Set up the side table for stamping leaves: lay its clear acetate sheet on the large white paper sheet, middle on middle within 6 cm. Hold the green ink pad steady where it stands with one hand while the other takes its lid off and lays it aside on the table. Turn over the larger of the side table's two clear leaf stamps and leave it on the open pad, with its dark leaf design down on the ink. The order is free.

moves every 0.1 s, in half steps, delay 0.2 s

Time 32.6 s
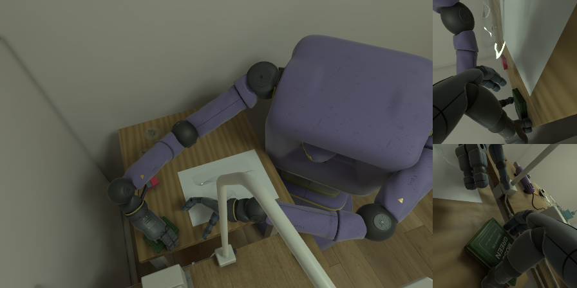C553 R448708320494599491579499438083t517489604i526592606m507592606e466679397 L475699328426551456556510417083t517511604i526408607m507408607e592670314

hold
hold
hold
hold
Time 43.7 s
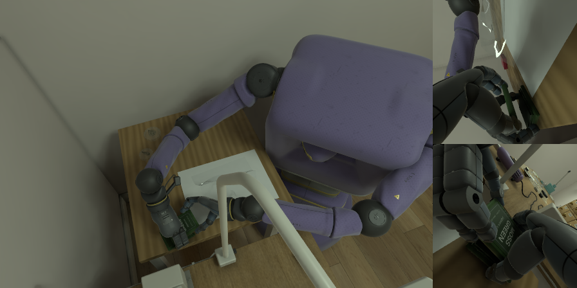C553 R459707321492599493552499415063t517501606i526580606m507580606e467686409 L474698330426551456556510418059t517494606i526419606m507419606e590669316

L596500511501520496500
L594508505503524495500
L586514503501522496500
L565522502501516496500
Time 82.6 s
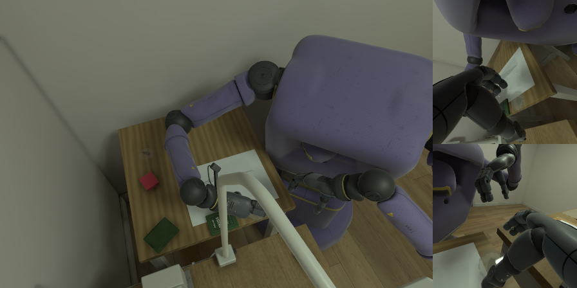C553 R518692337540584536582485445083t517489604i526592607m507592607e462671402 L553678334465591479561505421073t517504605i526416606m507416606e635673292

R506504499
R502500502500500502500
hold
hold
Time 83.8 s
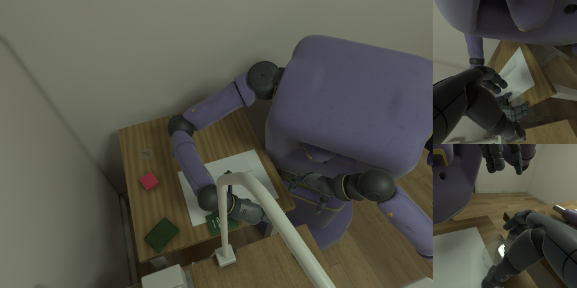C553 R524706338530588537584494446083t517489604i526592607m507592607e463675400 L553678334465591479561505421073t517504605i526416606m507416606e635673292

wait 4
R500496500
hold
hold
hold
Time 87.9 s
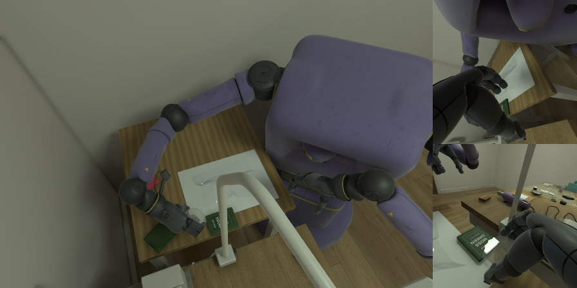C553 R472694326543587524559493419060t517497606i526573607m507573607e459665403 L553678334465591479561505421073t517504605i526416606m507416606e635673292

R421498482501514504500
R439498487501510504500
R458496493500506502500
R479496498500504502500
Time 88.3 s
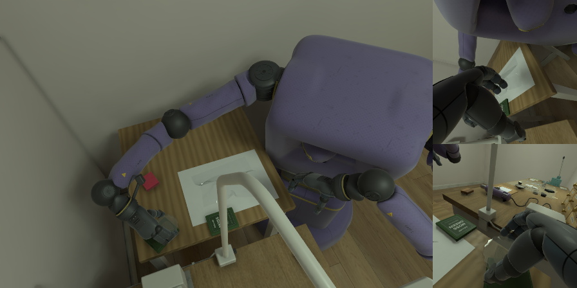C553 R455694322544588520551494414060t517497606i526573607m507573607e462661393 L553678334465591479561505421073t517504605i526416606m507416606e635673292

R496496499
hold
Rt498514501m500495499
R505496503
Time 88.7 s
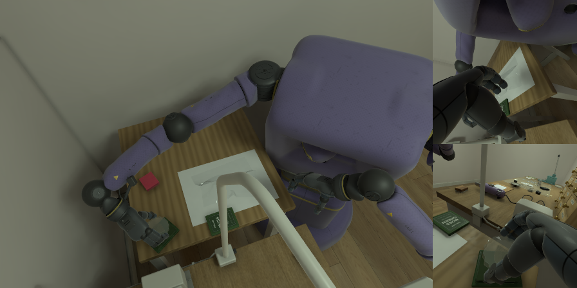C553 R449694321544588519548495413060t517497606i526573607m507573607e464658386 L553678334465591479561505421073t517504605i526416606m507416606e635673292

hold
hold
R507496505
hold
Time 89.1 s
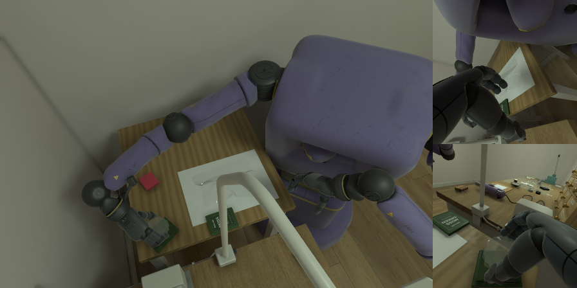C553 R449694321543588519548495413060t517497606i526573607m507573607e464658386 L553678334465591479561505421073t517504605i526416606m507416606e635673292

hold
hold
R506516497
R507534495
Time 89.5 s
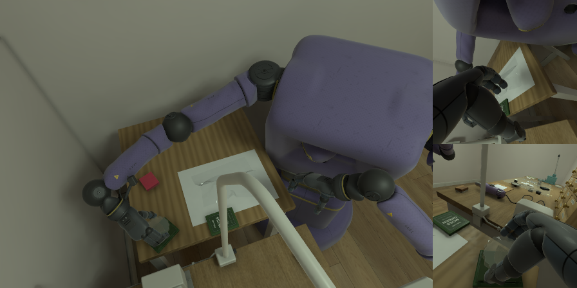C553 R449694321543588519548495413060t517497606i526573607m507573607e464658387 L553678334465591479561505421073t517504605i526416606m507416606e635673292

R508534497
R506520499
hold
R505498503
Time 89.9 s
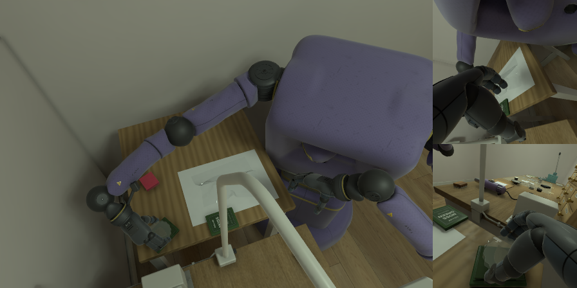C553 R449701320544588519548495413060t517497606i526573607m507573607e465660385 L553678334465591479561505421073t517504605i526416606m507416606e635673292

hold
R507496503
hold
hold
hold
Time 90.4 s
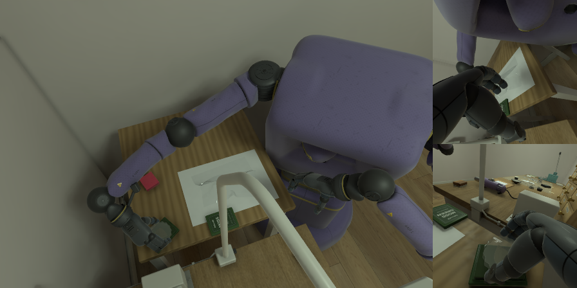C553 R449701319543588519548495413060t517497606i526573607m507573607e466660384 L553678334465591479561505421073t517504605i526416606m507416606e635673292

R505500503
R505504503
R505506503
R505506505
R505504505
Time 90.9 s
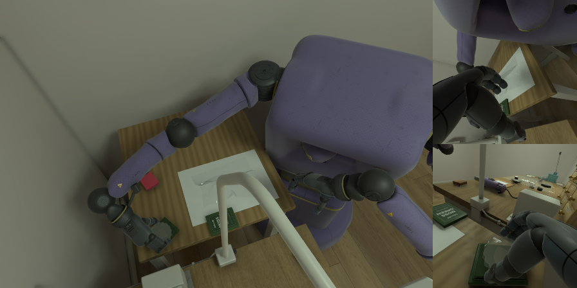C553 R449702319543588519548495413060t517497606i526573607m507573607e466661383 L553678334465591479561505421073t517504605i526416606m507416606e635673292

R505496503
hold
hold
hold
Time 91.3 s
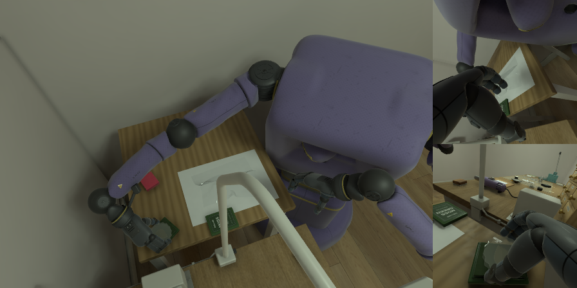C553 R449703319543588519548495413060t517497606i526573607m507573607e467661383 L553678334465591479561505421073t517504605i526416606m507416606e635673292

R505496505
hold
Rt499509501i500493499m500497500
Rt500503501i500498500m500499500
Rt500499500i500501500m500501500
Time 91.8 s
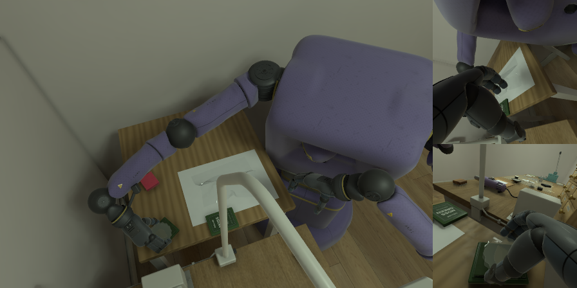C553 R449703319543588519548495413061t517497606i526573607m507573607e466661383 L553678334465591479561505421073t517504605i526416606m507416606e635673292

Rt500497500i500504500m500504500
Rt500496499i500507500m500507500
Rt500494498i500514500m500517499
Rm500513500
Rt500498500m500508500
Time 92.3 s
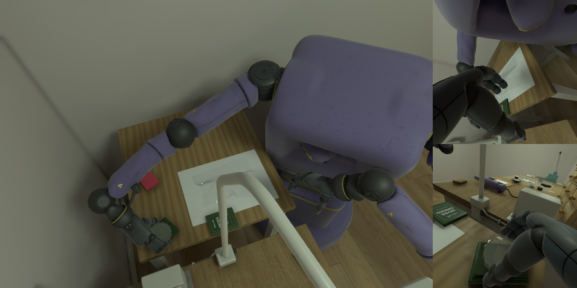C553 R449703319543588519548495413070t517493605i526578607m507578607e466661383 L553678334465591479561505421073t517504605i526416606m507416606e635673292

Rt500502501
hold
hold
hold
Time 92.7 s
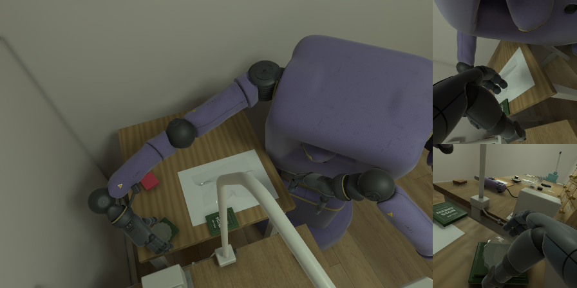C553 R449703319543588519548495413083t517490605i526589607m507589607e466661383 L553678334465591479561505421073t517504605i526416606m507416606e635673292

R507492503
R507476503
R505454507
R507434515
R509422529
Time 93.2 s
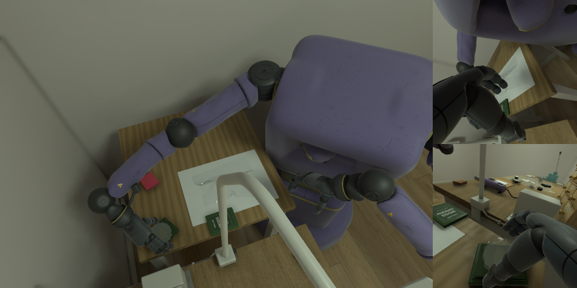C553 R449701319543588519548495413081t517492605i526589607m507589607e466660384 L553678334465591479561505421073t517504605i526416606m507416606e635673292

R512422543
R514428552
R516434554
R516436552
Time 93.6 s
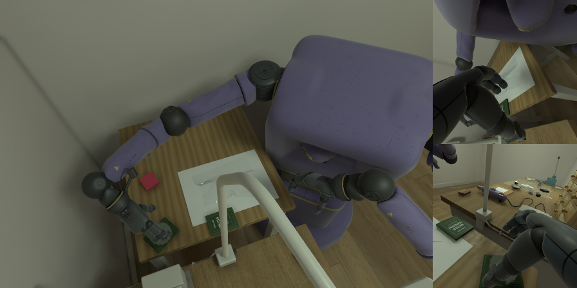C553 R450686325543588519548495413081t517492605i526589607m507589607e460657395 L553678334465591479561505421073t517504605i526416606m507416606e635673292

R511452541
R507468525
R504484511
hold
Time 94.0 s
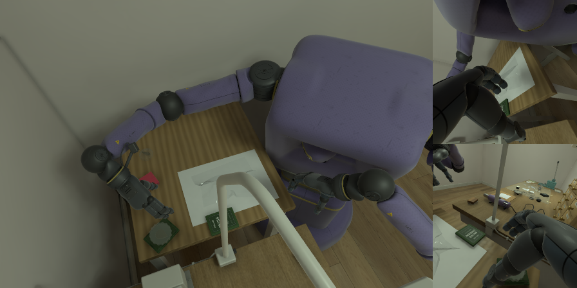C553 R453674335543588519548495413081t517492605i526589607m507589607e456655408 L553678334465591479561505421073t517504605i526416606m507416606e635673292

R504498501
hold
hold
hold
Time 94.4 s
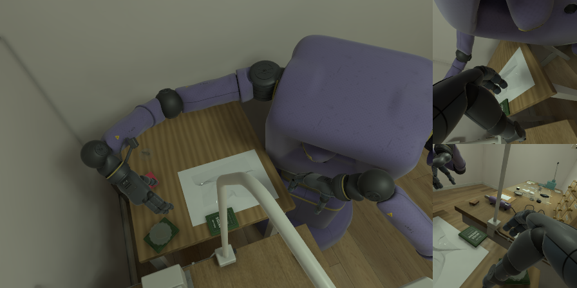C553 R453673336544588519548495413081t517492605i526589607m507589607e456654409 L553678334465591479561505421073t517504605i526416606m507416606e635673292

hold
hold
hold
hold
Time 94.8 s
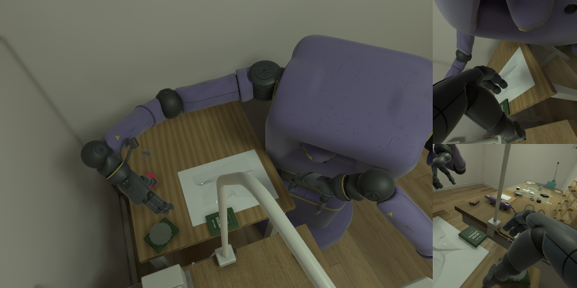C553 R453673336544588519548495413081t517492605i526589607m507589607e456654409 L553678334465591479561505421073t517504605i526416606m507416606e635673292

hold
hold
hold
hold
